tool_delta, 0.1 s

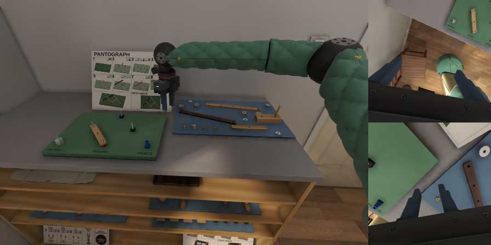R -67 362 658, 0 100 0, 57 0 82, 37. L -589 -20 335, 0 100 0, 99 0 11, 110. Base. Head -6 34. Camera 465, 0 57 82, 100 0 0

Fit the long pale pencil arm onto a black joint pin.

R467547500500500494500 L500500500 B500500500
